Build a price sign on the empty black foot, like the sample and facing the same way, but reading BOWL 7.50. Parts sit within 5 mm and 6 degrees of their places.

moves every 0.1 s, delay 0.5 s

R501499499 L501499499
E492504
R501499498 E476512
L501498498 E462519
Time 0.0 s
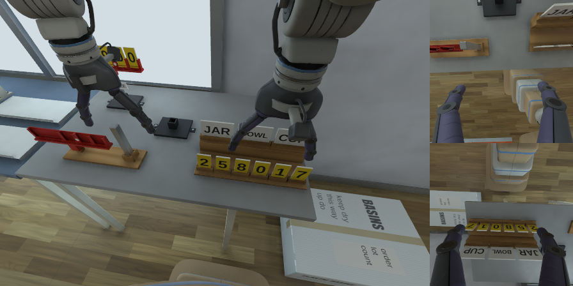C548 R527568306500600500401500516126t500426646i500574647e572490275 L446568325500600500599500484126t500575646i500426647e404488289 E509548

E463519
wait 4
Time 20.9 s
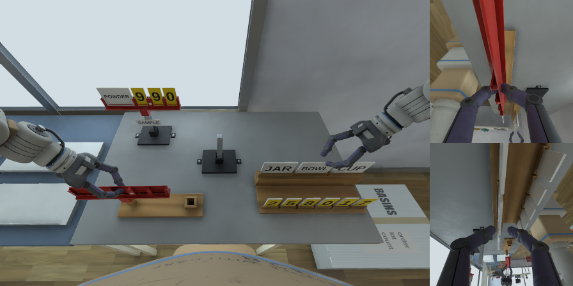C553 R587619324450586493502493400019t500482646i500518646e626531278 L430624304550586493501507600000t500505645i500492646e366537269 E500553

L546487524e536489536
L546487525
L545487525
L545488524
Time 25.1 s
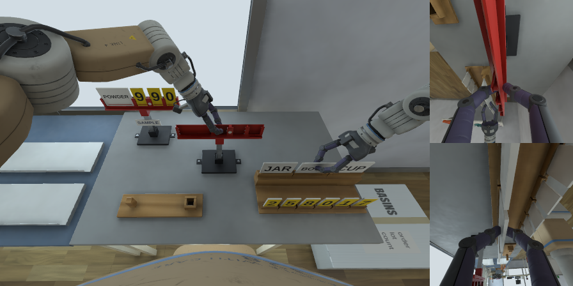C553 R584629324450586493502493400000t500493645i500509646e624537280 L503610348550586492503508600008t500512645i500487646e438533305 E500553

hold
R499485498 L498485498
R499469498 L496471497
R499455499 L489463493
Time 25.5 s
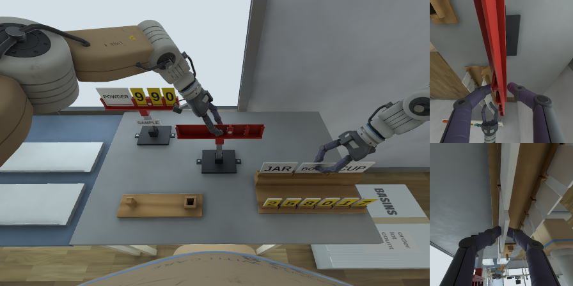C553 R584629324450586493502493400000t500494645i500509646e624537280 L503610348550586492503508600020t500519646i500482646e438533305 E500553

R498448499 L479464487
R494444499 L467475480
R489446500 L458489474e448489494
R477452503 L454496472
R465459505 L452496471
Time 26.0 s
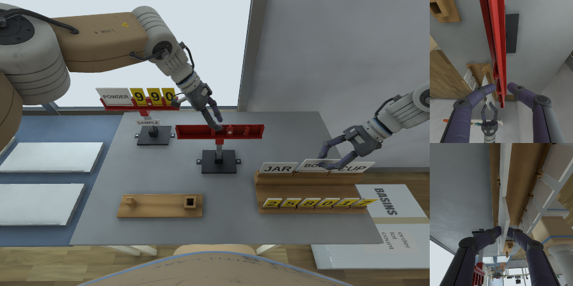C553 R584621324450586493502493400000t500494645i500509646e625534278 L502602347550586492503508600020t500519646i500482646e436529305 E500553

R455473506 L453497471
R449483508 L453497471
R446490508e476494523 L453497471
R445491509 L452497470
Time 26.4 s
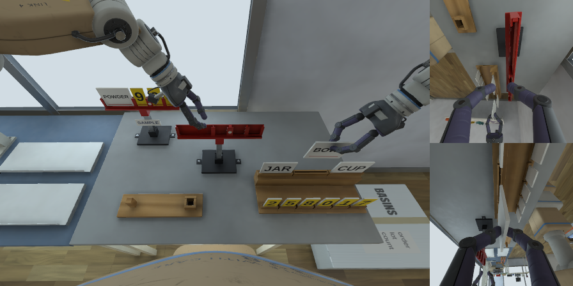C553 R581599325450587494501493400000t500494645i500509646e627524275 L488594340550586493502507600020t500519646i500482646e418521303 E500553

R445492508 L453498470
R446492508 L455498472
R447492508 L463498477
R448492509 L473498483e484498481
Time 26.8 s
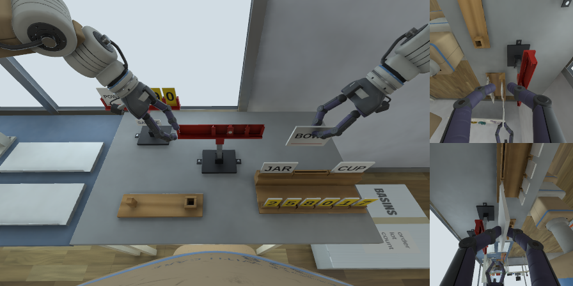C553 R563589328451587493502493400000t500494645i500509646e621519281 L469592328551586493502507600020t500519646i500482646e396520296 E500553

R448493509 L486498490
R447492509
R448492509
R448492508
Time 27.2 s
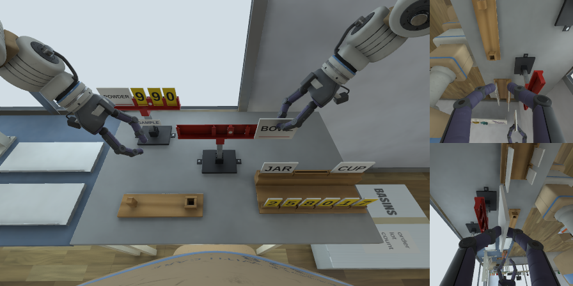C553 R540586332451587492502492400000t500494645i500509646e609517291 L450592317551586493502507600020t500518646i500482646e378521283 E500553

R449493508
R451494509 L501499498
R458498510
R467502510
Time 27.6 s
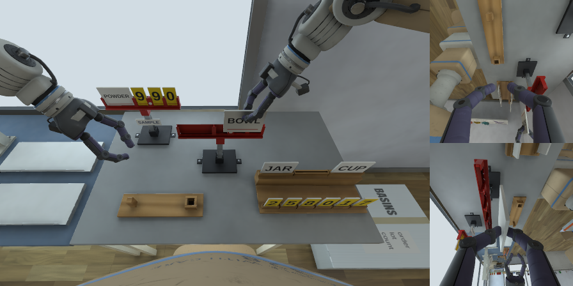C553 R517583337451587492502492400000t500494645i500509646e592516299 L445591314550586492503508600020t500519646i500482646e373520277 E500553

R476508511
R483510511
R492506506
R498501501
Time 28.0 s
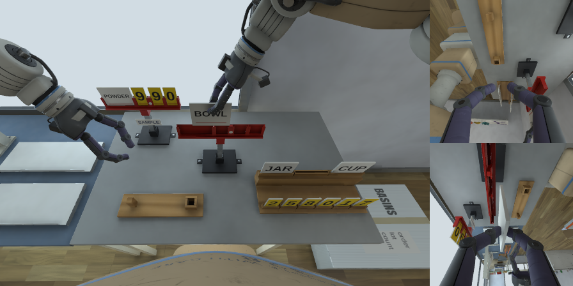C553 R495581341451587492502492400000t500494645i500509646e570515302 L445591313550586492503508600020t500519646i500482646e374520277 E500553

hold
hold
hold
hold
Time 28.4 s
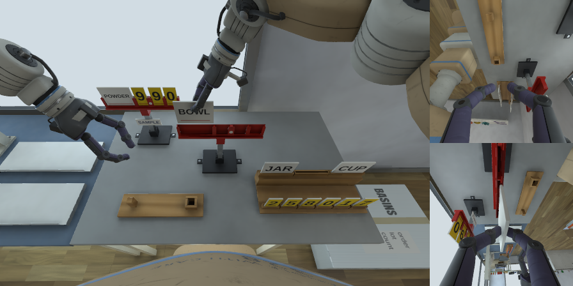C553 R485585346451587492502492400000t500494645i500509646e552519301 L445591314550586492503508600020t500519646i500482646e374520277 E500553

R502499497 L502498499
R504499496 L503498500
hold
R504499497
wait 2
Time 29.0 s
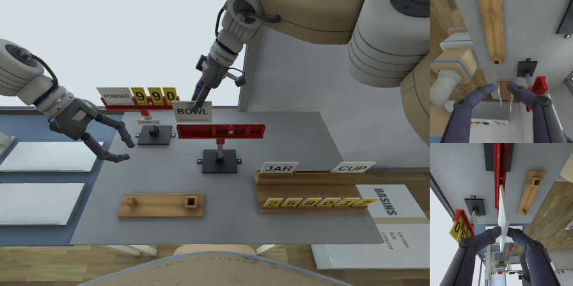C553 R484585347450586493502493400000t500494645i500509646e550520301 L445591314550586492503508600020t500519646i500482646e374520277 E500553

R501502498498499501500
R501506500497498501500
R501511500497499501500
R501514499
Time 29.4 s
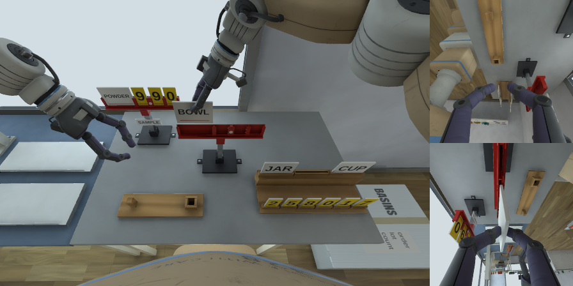C553 R485585346450586493502493400000t500494645i500509646e551519301 L446591314550586492503508600020t500519646i500482646e374520278 E500553

R502517497
R502519497500500500500
R502519497
R502517497t500520489i500468480
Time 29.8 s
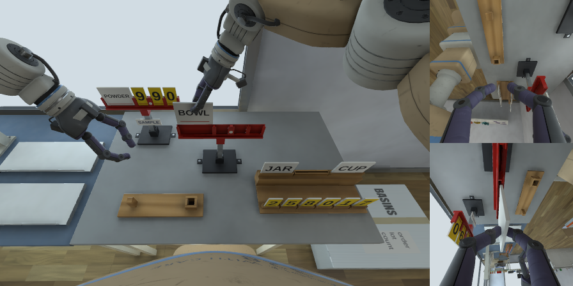C553 R485586347450586490503490401000t500494645i500509646e549521301 L446591314550586492503508600020t500519646i500482646e374520278 E500553

R502510497t500507497i500488495
R502502498t500499500i500501500
Rt500497500i500503500
Rt500496500i500505500
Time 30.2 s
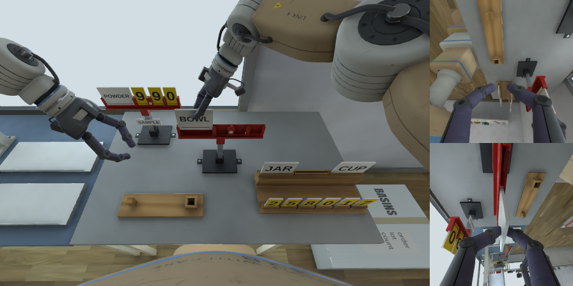C553 R485594347449586488503488401000t500494645i500509646e548526301 L446591314550586492503508600020t500519646i500482646e374520278 E500553

Rt500491500i500507500
Ri500505500
hold
hold
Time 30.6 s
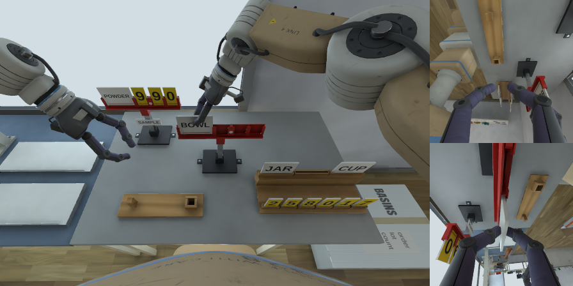C553 R485599347450586488503488401001t500493645i500510646e548529302 L446591314550586492503508600020t500519646i500482646e374520277 E500553

hold
Rt500500501
Ri500500501
hold
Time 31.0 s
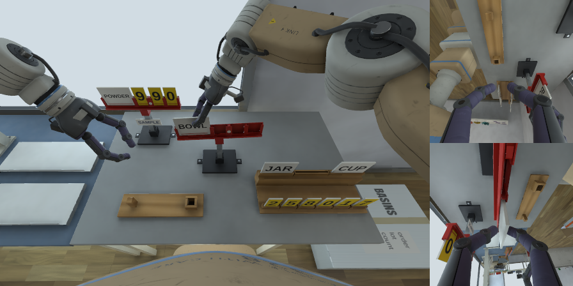C553 R485599347450586488503489401015t500484645i500516646e548529302 L446591314550586492503508600020t500519646i500482646e374520278 E500553

R502496497
R506486497
R511474497t500499500i500501500
R520467495
R530468491
R540484486
R548500482
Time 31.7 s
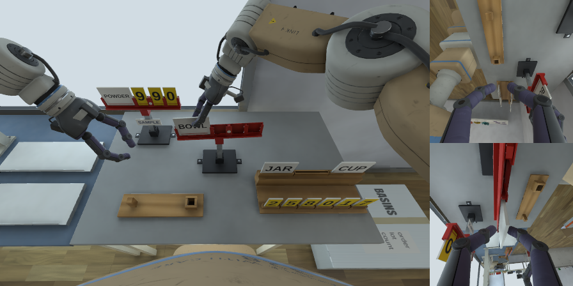C553 R485599347450586488503489401018t500483646i500517647e548529302 L446591314550586492503508600020t500519646i500482646e374520278 E500553

R552509480
R551511480500500500500
R550511480e551502490
R549511480e546502487
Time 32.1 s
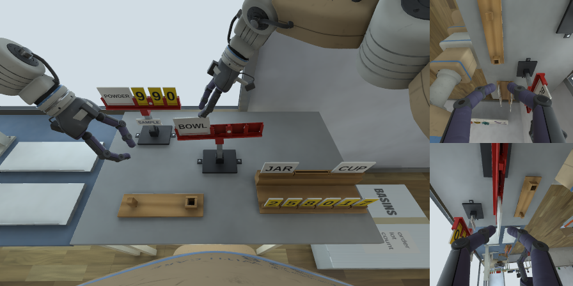C553 R493587346450586489503489401020t500482646i500518647e558520303 L446591314550586492503508600020t500519646i500482646e375520278 E500553

R550510480
R550511481500499500500 L501499499
R550511481
R550511481500500499500
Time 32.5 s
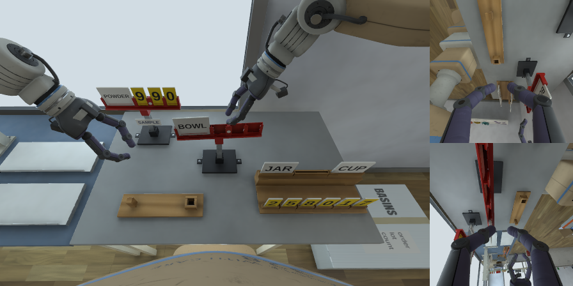C553 R513589339449586490503490401020t500482646i500518647e584521302 L446591314550586492503508600020t500519646i500482646e374520277 E500553

R550510481500500499500
R550510481
R549510482
R549511482
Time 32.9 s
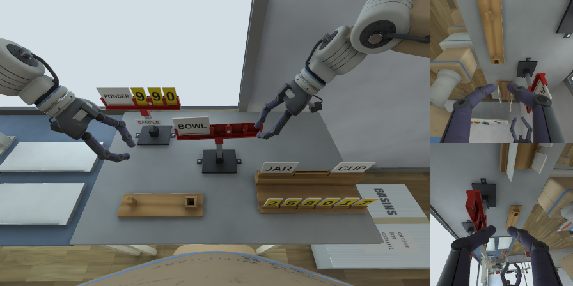C553 R534594331449586490503490401020t500482646i500518647e605522295 L445591314550586492503508600020t500519646i500482646e374520277 E500553

R550511482501500499500
R549510481
R549510481e515503477
R548511482e513503480
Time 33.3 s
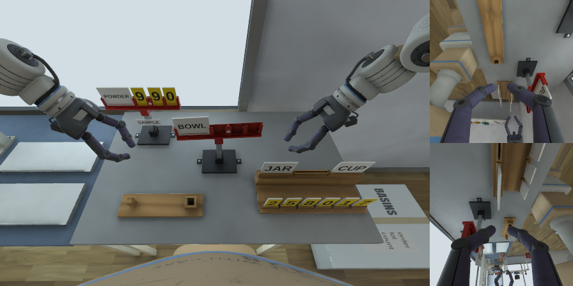C553 R555599324449586491503491400020t500482646i500518647e620525284 L445591314550586492503508600020t500519646i500482646e374520278 E500553

R548511482e510503482
R548510482
R549510482501500499500
R549511481
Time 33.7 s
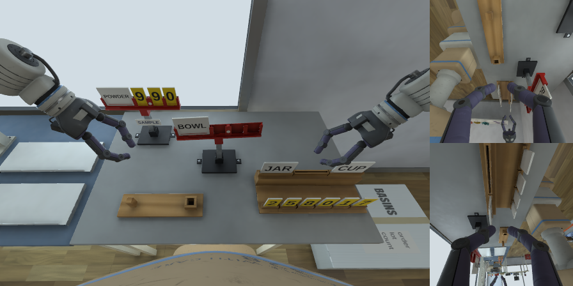C553 R576604317450586492503492400020t500482646i500518647e631528272 L445591314550586492503508600020t500519646i500482646e374520278 E500553

R548512482
R547516483
R537525486
R527535490
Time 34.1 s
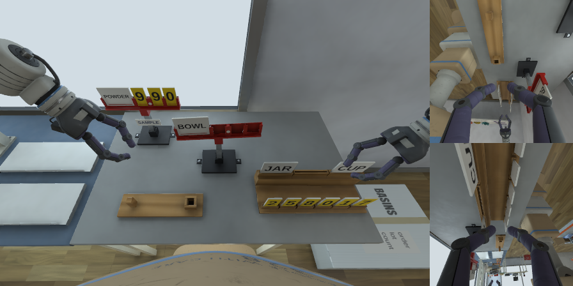C553 R597609309449586492503492400020t500482646i500518647e636530263 L445591314550586492503508600020t500519646i500482646e374520278 E500553

R514535494
R504528497501500499500e497517507
R499515499
R499504499
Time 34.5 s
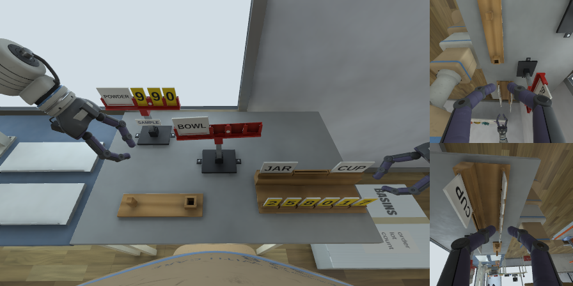C553 R617616302449586493502493400020t500482646i500518647e637532259 L445591314550586492503508600020t500519646i500482646e374520278 E500553

hold
hold
hold
hold
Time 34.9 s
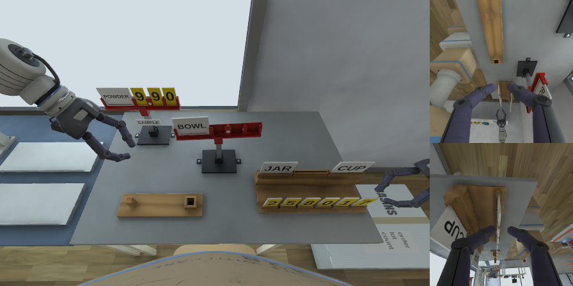C553 R625630299449586492503492400020t500482646i500518647e636538263 L445591314550586492503508600020t500519646i500482646e374520278 E500553

R498498500
R497497501
R497497501
hold
hold
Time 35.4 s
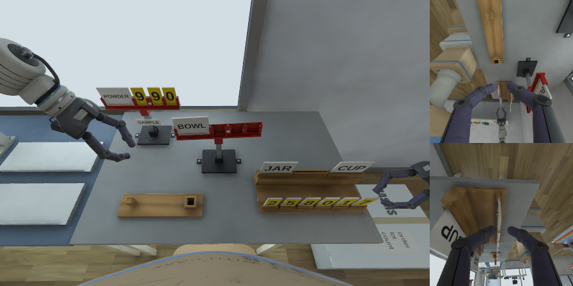C553 R625631299450586493502493400020t500482646i500518647e636539263 L445591314550586492503508600020t500519646i500482646e374520278 E500553

R495506498
R492513498t500506500i500494500
R493516498
R495516498t500506500i500494500
